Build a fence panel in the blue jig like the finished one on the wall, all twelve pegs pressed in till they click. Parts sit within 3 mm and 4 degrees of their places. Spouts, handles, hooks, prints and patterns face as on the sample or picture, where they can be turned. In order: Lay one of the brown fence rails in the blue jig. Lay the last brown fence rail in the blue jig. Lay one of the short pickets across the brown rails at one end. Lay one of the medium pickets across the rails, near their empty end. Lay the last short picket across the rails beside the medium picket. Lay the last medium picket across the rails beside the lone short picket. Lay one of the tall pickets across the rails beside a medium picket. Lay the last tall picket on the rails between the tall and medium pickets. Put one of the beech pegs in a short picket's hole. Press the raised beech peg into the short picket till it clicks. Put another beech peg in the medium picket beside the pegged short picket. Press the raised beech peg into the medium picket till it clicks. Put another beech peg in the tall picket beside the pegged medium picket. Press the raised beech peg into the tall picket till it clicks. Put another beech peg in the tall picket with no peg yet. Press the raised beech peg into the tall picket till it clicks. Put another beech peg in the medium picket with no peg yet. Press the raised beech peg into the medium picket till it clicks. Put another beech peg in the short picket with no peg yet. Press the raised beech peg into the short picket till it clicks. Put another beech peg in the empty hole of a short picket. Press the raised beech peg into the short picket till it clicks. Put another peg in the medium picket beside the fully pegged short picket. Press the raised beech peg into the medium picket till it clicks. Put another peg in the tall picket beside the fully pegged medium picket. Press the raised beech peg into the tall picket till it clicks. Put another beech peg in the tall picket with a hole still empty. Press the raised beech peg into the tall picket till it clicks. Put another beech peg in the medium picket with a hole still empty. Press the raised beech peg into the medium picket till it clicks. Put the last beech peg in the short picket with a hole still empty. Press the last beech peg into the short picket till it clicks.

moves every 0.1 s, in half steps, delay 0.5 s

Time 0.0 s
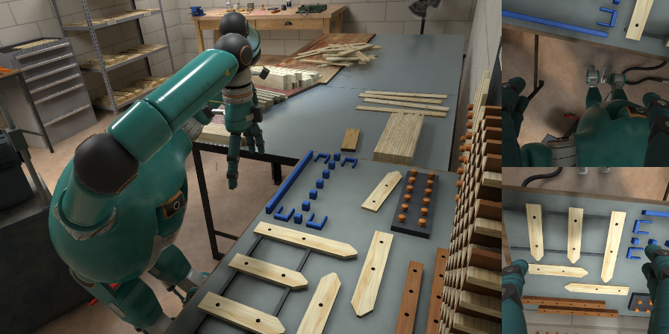C531 R488597424500600500534500594126t500425646i512574647m488574647e438565374 L487596493500600499466499406126t500575645i512426647m488426647e492570560

hold
B501501500
B502505501
B503510503
B505515505
B508519506
B509523507
B510526508
B512530509
B513533509
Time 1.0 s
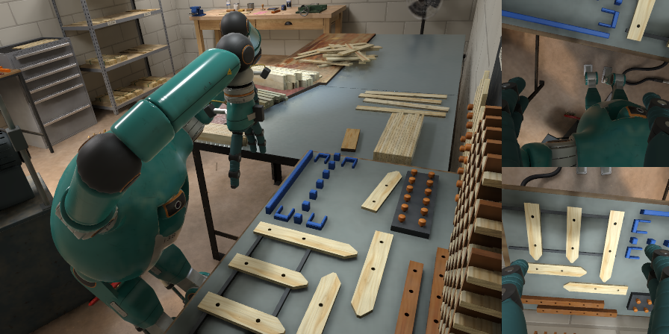C531 R489597425500600500534500594126t500425646i512574647m488574647e440565376 L488596494500600500466500406126t500575645i512426647m488426647e493569562

B513535510
B514536511
B514537511
B514537511
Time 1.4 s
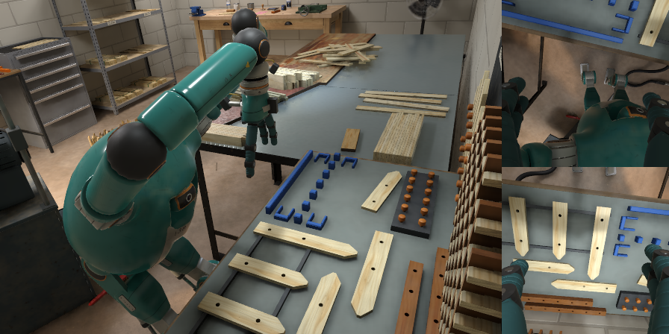C531 R498597435500600500532500595126t500425646i512574647m488574647e449565385 L495596504500600500468499405126t500575645i512426647m488426647e498570572

B514536511
B513535511
B513534510
B512532509
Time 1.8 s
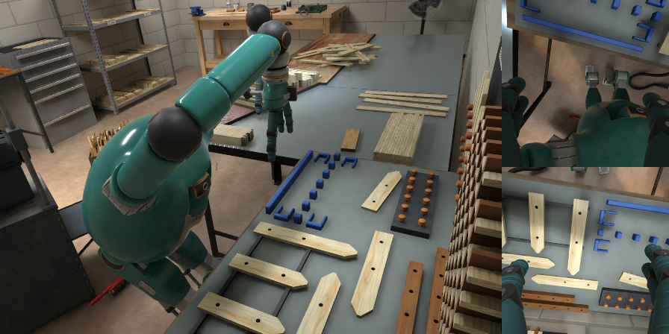C531 R510597451500600500529500596126t500425646i512574647m488574647e463565399 L505596520500600499471499404126t500575645i512426647m488426647e506570587

B511529509
B510526508
B509522506
B507517505
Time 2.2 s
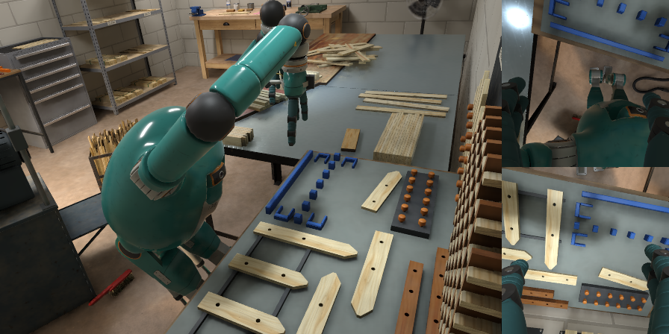C531 R522597468500600500525500597126t500425646i512574647m488574647e477565414 L515596536500600499475499403126t500575645i512426647m488426647e513570604

B505513504
B503509503
hold
hold
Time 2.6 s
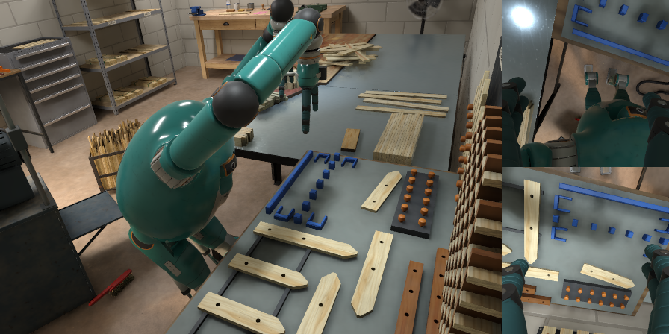C531 R531597482500600500523500597126t500425646i512574647m488574647e488565427 L522596550500600499477499403126t500575645i512426647m488426647e519570618

hold
hold
hold
R504506488t500502500i500498500m500498500 L504508516500504500500e504514511
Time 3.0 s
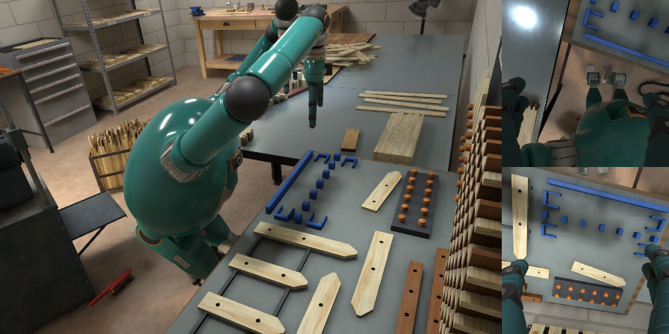C531 R536597489500600500521500598126t500425646i512574647m488574647e493565433 L526596557500600499478499402126t500575645i512426647m488426647e522570624

R505514468500504500500t500511500i500489500m500489500 L508518531500510500500e506530526
R509524441502512499500t500512500i500488500m500488500 L515532554500528500500
R514532420502520499500t500510499i500489499m500489499 L519542572500548500500
R515538406502530499500t500507499i500490499m500490499 L520546580500560500500
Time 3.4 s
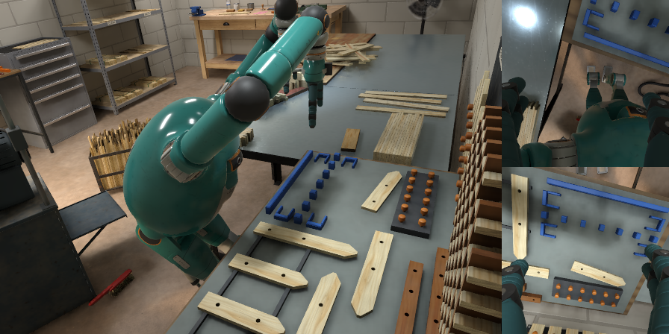C531 R535597488500600500521500598126t500425646i512574647m488574647e493565433 L525596557500600499478499402126t500575645i512426647m488426647e521570624

R515538404504538499500t500506500i500489500m500489500e462528442 L521546582500564500500
R514540402506542498500t500506500i500488500m500488500e459528445 L521548582502566499500
R515538404506542498500t500506500i500487500m500487500e462530450 L519546583502566499500
R515540404503544497500t500507500i500488500m500488500e464530456 L521546582500566500500
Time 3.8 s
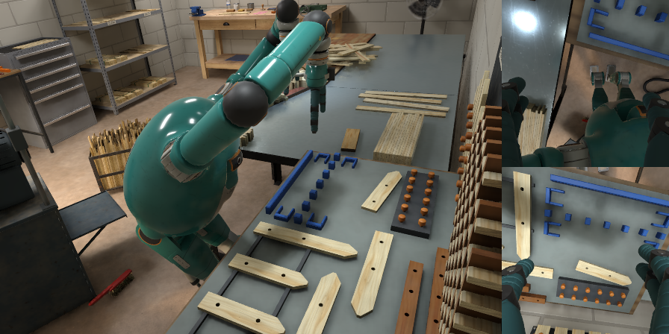C531 R537600482500600500525500597113t500434646i512564647m488564647e491567428 L527600564500600499468499405126t500575645i512426647m488426647e522575630

R515540404503544497500t500508500i500488500m500488500e463528461 L521546582500566500500
R515540404503544497500t500509500i500488500m500488500 L520550580502568499500
R515538404503542497500t500509500i500488500m500488500 L521552576502566499500
R516538402500542496500t500509500i500490500m500490500 L518560570500564500500
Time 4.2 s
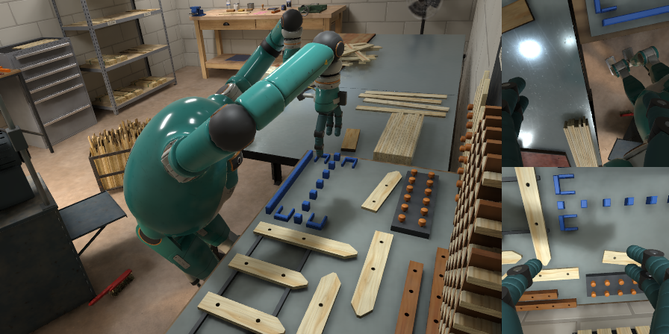C531 R540608461502600503550496586092t500442646i512552647m488552647e483574415 L532611582500600499429499430126t500575645i512426647m488426647e514587645

R515538404500544496500t500509500i500495500m500495500 L516562563500556500500
R515540404500544496500t500512500i500496500m500496500 L510554543499538498500
R515540404500542496500t500512500 L505540519499518498500
R515540404500542494500t500503499i500496499m500496499e485512489 L502522506502506499500
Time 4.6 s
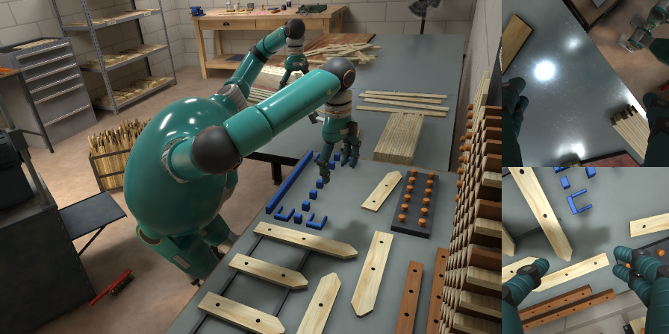C531 R543617440506600505576492565069t500451646i512537647m488537647e475581406 L536621600500600500404500472126t500575645i512426647m488426647e500595656

R515540404500544494500t500513496i500488497m500488497 Le503506501
R515538406500544494500t500504500i500498500m500498500
R515540404500544494500t500513497i500493498m500493498
R515538404498544494500t500498502i500506502m500506502
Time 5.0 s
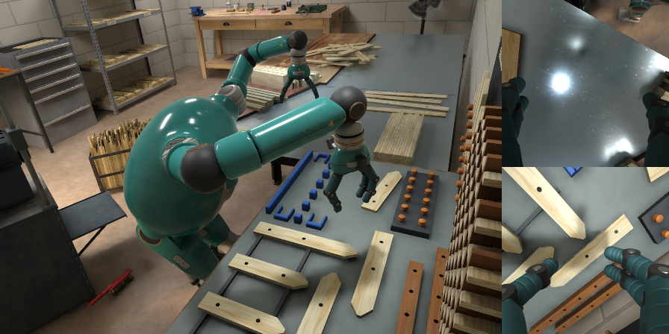C531 R547626419510599504592489537049t500462646i512529647m488529647e470587401 L540634613500600499401500511126t500575645i512426647m488426647e488599661

R515538406498542494500
R515542406498542494500
R515546411498540494500i500503500m500503500
R513552418496534495500e528514506
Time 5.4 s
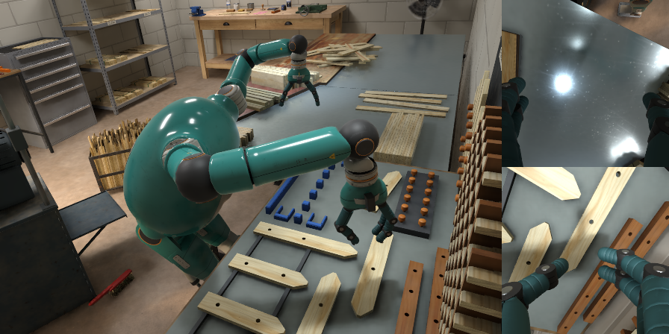C531 R550635398515599501599485505029t500474644i512521645m488521645e468590399 L540637614500600500401500513126t500575645i512426647m488426647e487600661

R511558427497524497500
R509548456499512498500
R505538479499506498500
R502518493
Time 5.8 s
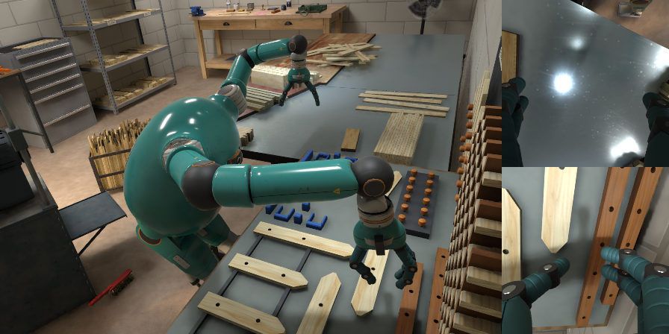C531 R554643377518598495594481472035t500473645i512526647m488526647e471594398 L540637614500600500401500513126t500575645i512426647m488426647e487600661

hold
hold
hold
R502514499
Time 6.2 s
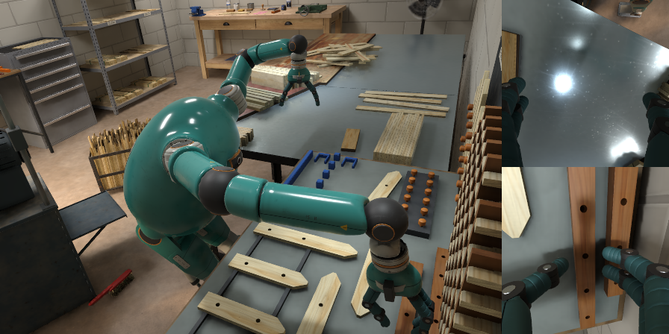C531 R556655362519598491587479455037t500473646i512527646m488527646e478599399 L540637614500600500401500513126t500575645i512426647m488426647e487600661

R501526497500498500500
R501530497
R502524499t500504500i500496500m500496500
R503514501t500505500
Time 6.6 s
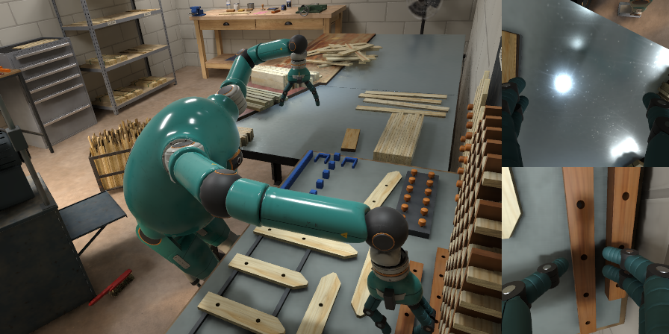C531 R556657361519598490586478454037t500473646i512527646m488527646e478600399 L540637614500600500401500513126t500575645i512426647m488426647e487600661

R501506502t500505500i500495500m500495500
Rt500505500i500496500m500496500
Rt500501500i500499500m500495500
Rt500505498i500497499m500497499
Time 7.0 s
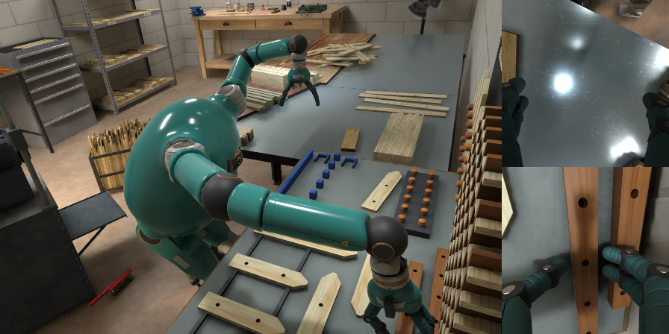C531 R557662360519598490587478455037t500473646i512527646m488527646e478602399 L540637614500600500401500513126t500575645i512426647m488426647e487600661

Rt500513495i500490497m500491497
R499498498t500522491i500484495m500485495
R500486500t500523490i500482494m500483494
R501470504i500482494m500482494
R500452522
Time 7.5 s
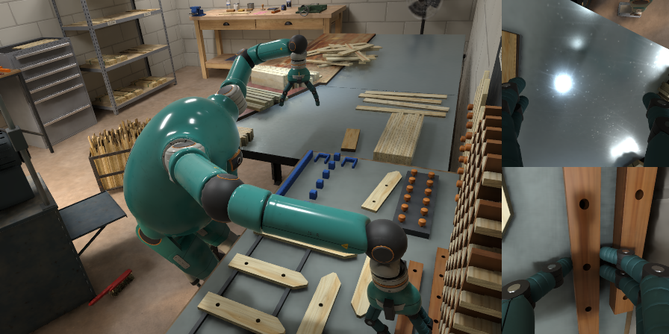C531 R557664360520598490587478455028t500477646i512523647m488522647e478602399 L540637614500600500401500513126t500575645i512426647m488426647e487600661

R498442544
R496452572
R494472596e466470496
R492486608
R491496611
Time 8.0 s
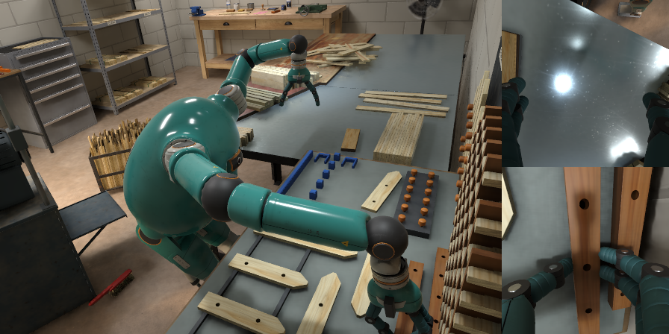C531 R557661361519598490587478455025t500480645i512522646m488521646e478601399 L540637614500600500401500513126t500575645i512426647m488426647e487600661

R493500610503500501500
R494500612
R493500610
R491500611504500499500e510484509
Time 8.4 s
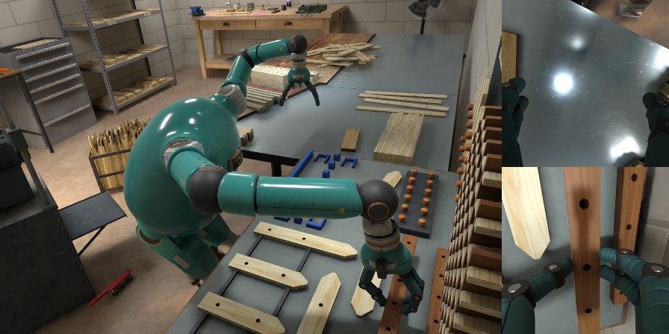C531 R556651375520598490587478455025t500480645i512521646m488521646e472595398 L540637614500600500401500513126t500575645i512426647m488426647e487600661

R493500610
R494500612
R492500612
R493498610
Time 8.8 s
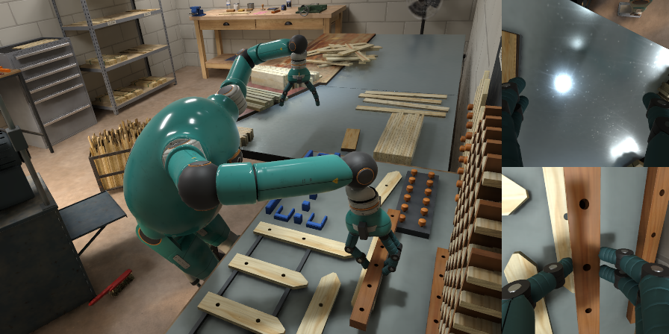C531 R554651399519598490587478455025t500480645i512521646m488521646e469593398 L540637614500600500401500513126t500575645i512426647m488426647e487600661

R492498608e541478529
R493500610e546474536
R493500610e550478541
R491500611502500499500e551480544
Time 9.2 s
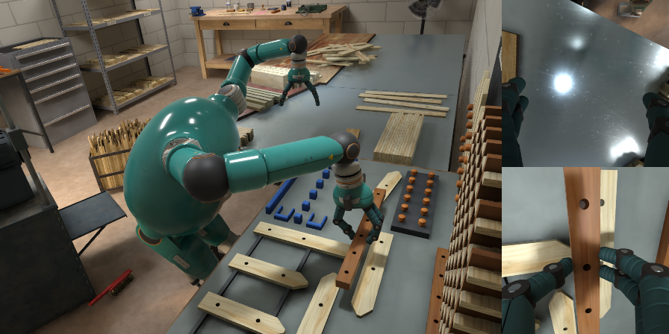C531 R553651424520598491587478455025t500480645i512521646m488521646e472590400 L540637614500600500401500513126t500575645i512426647m488426647e487600661

R491500611e552478551
R493500610e555480558
R492506608503500501500e554484563
R493510599e550488562
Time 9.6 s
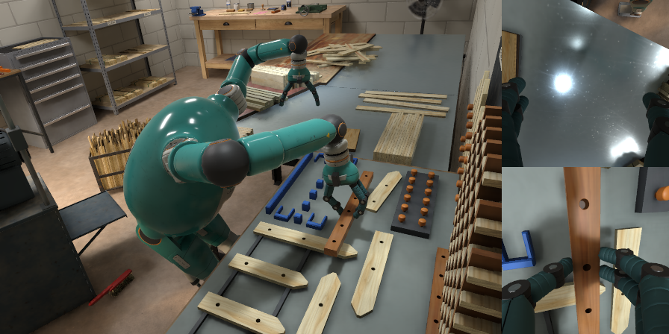C531 R551651448520598491587478455024t500480645i512521646m488521646e481586407 L540637614500600500401500513126t500575645i512426647m488426647e487600661

R495516571
R497520542
R498512518502500499500
hold
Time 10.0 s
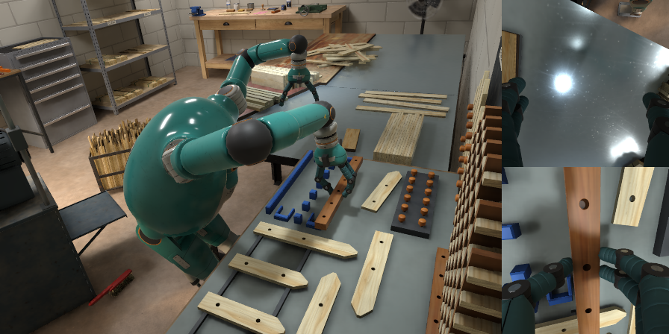C531 R549651472520598491586478455024t500480645i512521646m488521646e494581418 L540637614500600500401500513126t500575645i512426647m488426647e487600661

hold
hold
hold
R504514499502498499500
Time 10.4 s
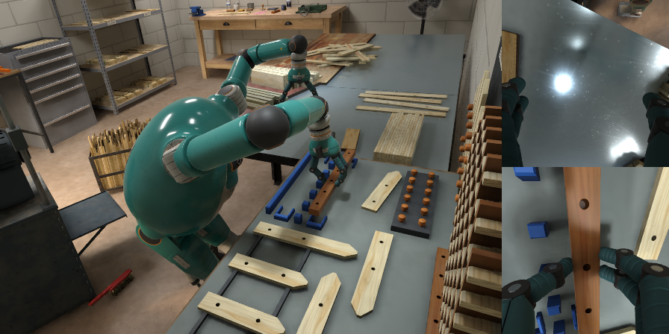C531 R548654488520598491586479455024t500480645i512521646m488521646e502580429 L540637614500600500401500513126t500575645i512426647m488426647e487601661

R506526498
R504530499
R503528501
R500526500
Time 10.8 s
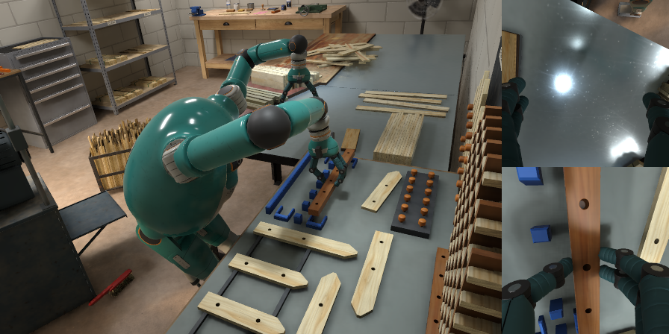C531 R548655489520598492586479454024t500480645i512521646m488521646e503580429 L540637614500600500401500513126t500575645i512426647m488426647e487601661

R500520500
R500512500
hold
hold
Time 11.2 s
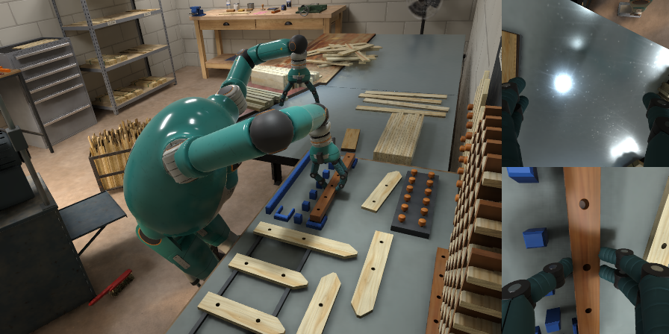C531 R549660489520598493587479455024t500480645i512521646m488521646e504583429 L540637614500600500401500513126t500575645i512426647m488426647e487601661

hold
Rt500511496i500491497m500491497
R502498499t500500499i500499500m500499500
Rt500499500i500501500m500501500
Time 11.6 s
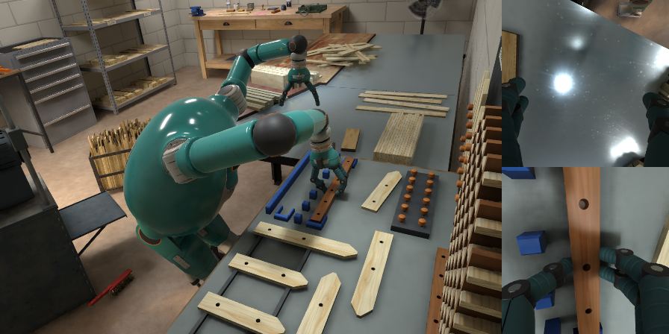C531 R549664489520598493587479455024t500480645i512521646m488521646e505585429 L540637614500600500401500513126t500575645i512426647m488426647e487601661

R500496500t500499500i500502500m500502500
R500484500
R501470497e489482500
R505452485497496499500e480476493
R511440468494492500500t500496500i500504500m500504500e475478484
R522450440487480501500t500487500i500512500m500512500e473488474
R532466415481466501500m500512500e470496467
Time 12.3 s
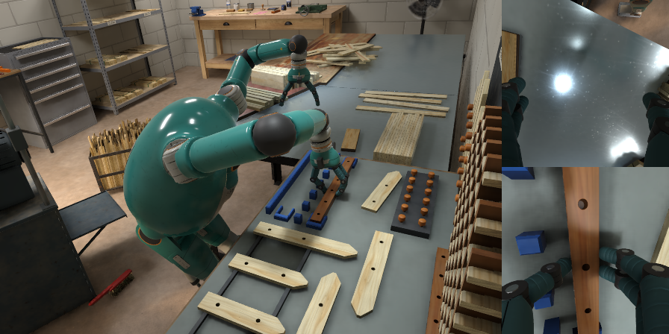C531 R549663489520598493587479455029t500477645i512523646m488523646e505585429 L540637614500600500401500513126t500575645i512426647m488426647e487601661

R537482400478458498500t500491500i500509500
R536494398475456497500t500496500
R537500400474454493500
R537502400475454490500
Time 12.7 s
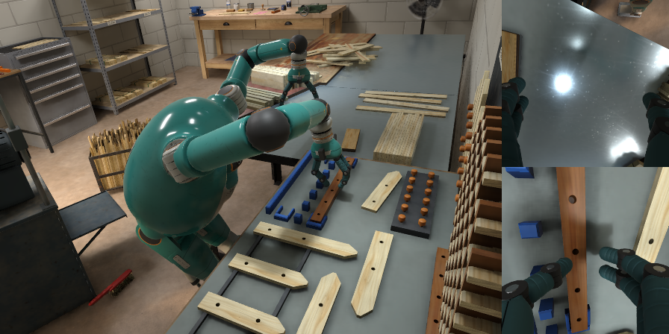C531 R550654485521597492588478458030t500476645i512524646m488524646e501580427 L540637614500600500401500513126t500575645i512426647m488426647e487600661

R535502396476454488500e452516452
R533502397477454485500e445516453
R534500399480452482500
R534500399482454481500
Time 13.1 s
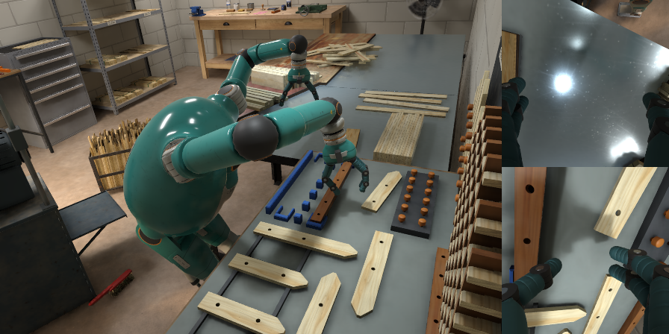C531 R558649465526595483595472489054t500464645i512535646m488535646e495582419 L540637614500600500401500513126t500575645i512426647m488426647e487600661

R533500397484454480500
R533502395487454477500
R533502395489454476500
R532502400491456476500
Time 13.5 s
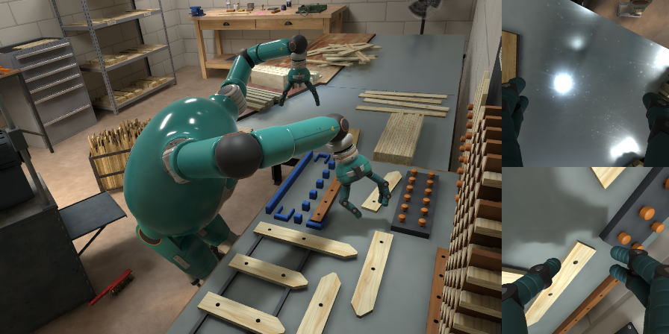C531 R566649442541589478590466527055t500464645i512536646m488535646e485586408 L540637614500600500401500513126t500575645i512426647m488426647e487600661

R531500413494462479500
R524500429495468482500
R522500434495470482500
R523502431498474484500
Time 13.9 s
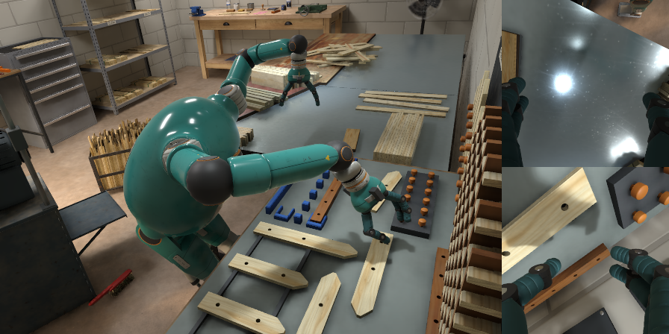C531 R574649420560579486569458560055t500464645i512536646m488535646e471593398 L540637614500600500401500513126t500575645i512426647m488426647e487600661

R526504428499476485500
R527506430499478487500e531550497
R521508445499486492500e530546499
R512508463500494496500e520530501
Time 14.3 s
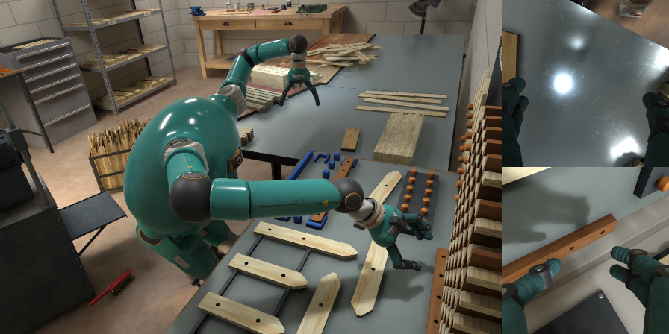C531 R580649401573568502542453578055t500464645i512536646m488535646e464598395 L540637614500600500401500513126t500575645i512426647m488426647e487600661

R506502483
hold
hold
hold
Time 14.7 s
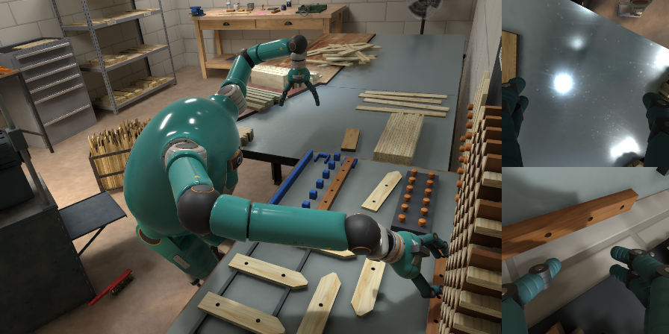C531 R586649386579560516522450584055t500464645i512536646m488535646e468606394 L540637614500600500401500513126t500575645i512426647m488426647e487600661

R499508498498500501500
R497520499
R497530499
R497532497
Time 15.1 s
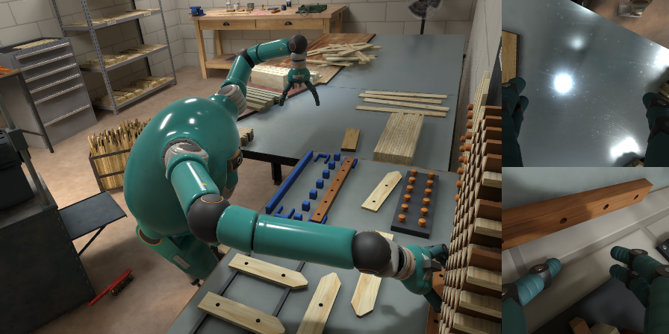C531 R588650381579558518518449584055t500464645i512536646m488535646e471611394 L540637614500600500401500513126t500575645i512426647m488426647e487600661

R497528499
R498522501
R491514505
R482506509
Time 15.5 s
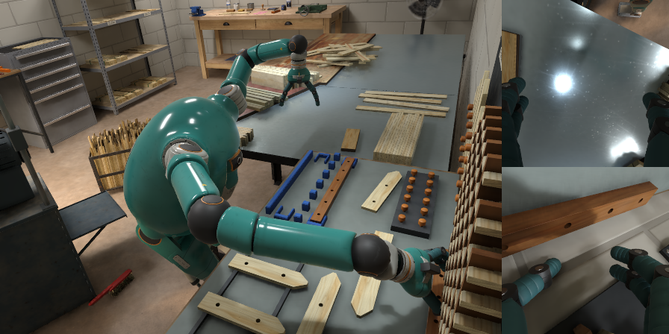C531 R587653381579559517518450585055t500464645i512536646m488535646e470611394 L540637614500600500401500513126t500575645i512426647m488426647e487600661

R466506517
R452506525t500498500
R442504529501500502500
R443504530t500498501
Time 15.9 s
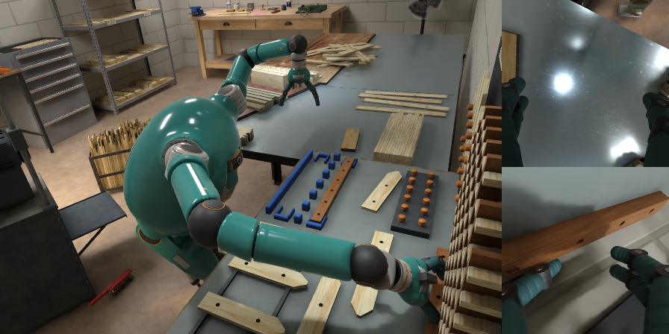C531 R587658381579558517518450585055t500464645i512536646m488535646e470614394 L540637614500600500401500513126t500575645i512426647m488426647e487600661

R456504524t500498501
R470504516t500498501
R485504510
hold
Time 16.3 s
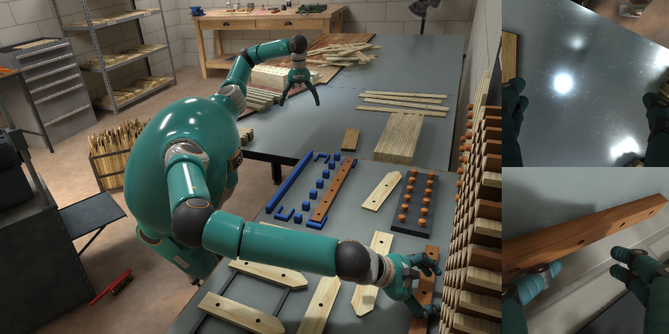C531 R579658385579558517518450585054t500464645i512536646m488535646e463611392 L540637614500600500401500513126t500575645i512426647m488426647e487600661

R498506501
hold
R498504501
R498492501501504504500
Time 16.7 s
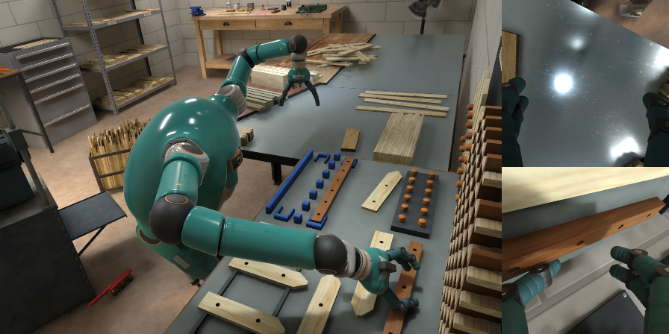C531 R571658389579559517518451585056t500463646i512536646m488535646e453607391 L540637614500600500401500513126t500575645i512426647m488426647e487600661

R498480501500510506500t500504499i500496500m500496500
R498476501498520511500t500505499i500495500
R496484500498528516500t500505499m500495500
R497486497498534518500t500505500i500495500m500496500
R495488493500540522500t500504500i500495500m500496500
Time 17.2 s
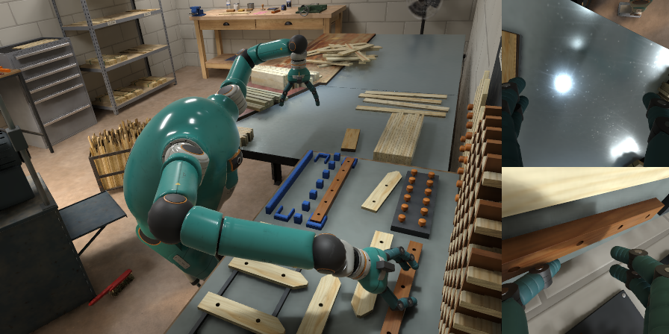C531 R571658389579559517519451585056t500463646i512536646m488535646e453607391 L540637614500600500401500513126t500575645i512426647m488426647e487600661

R495490491499548526500t500504500m500496500e531486507
R492492490502552527500t500505499i500496499m500496499e542486509
R493490488506552526500t500502500i500499500m500498500e551494510
R491496487510552526500t500506499i500495499m500496499
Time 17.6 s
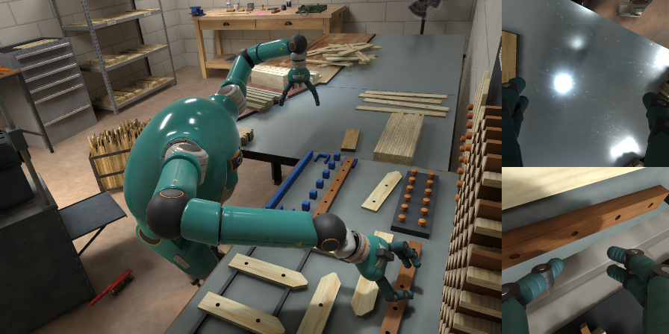C531 R570654389574567503537455581047t500467645i512532646m488532646e452604391 L540637614500600500401500513126t500575645i512426647m488426647e487600661

R491498488512550525500t500499501i500501501m500501501
R491498488514550525500i500501501m500501501
R493498488518550523500
R493500488519550521500
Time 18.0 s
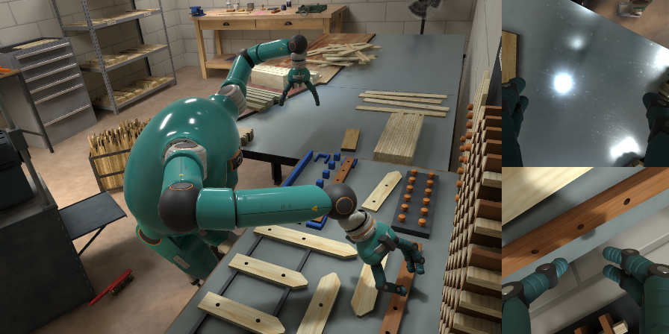C531 R568652386557580481570464561038t500472645i512527646m488527646e458602393 L540637614500600500401500513126t500575645i512426647m488426647e487600661

R493502488520550518500
R491502487523550515500
R490504485525550514500e542500525
R490508485526548511500
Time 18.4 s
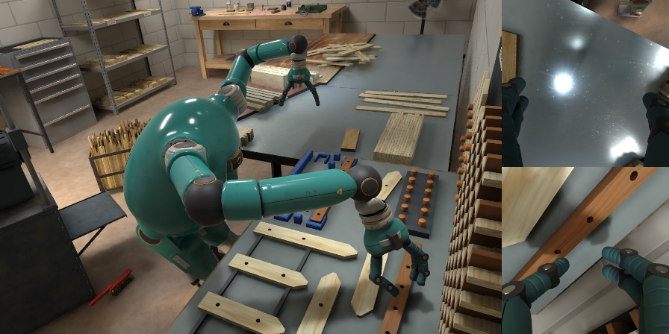C531 R565652383532591472593475526037t500473645i512527647m488527647e470601396 L540637614500600500401500513126t500575645i512426647m488426647e487600661

R493510488524548508500
R494516490521542505500
R495518491518530502500
R498512494511516500500
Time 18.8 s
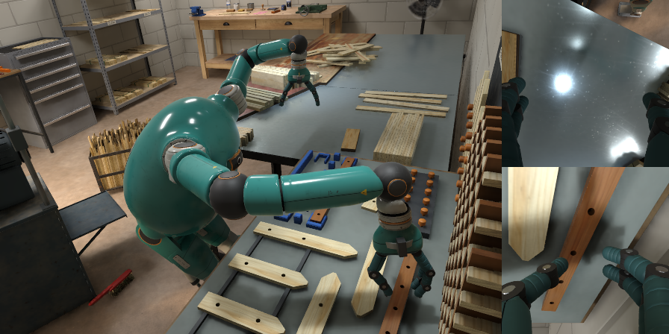C531 R563652380510598481598487486038t500472646i512527647m488527647e482602400 L540637614500600500401500513126t500575645i512426647m488426647e487600661

R499504498502506499500
hold
hold
hold
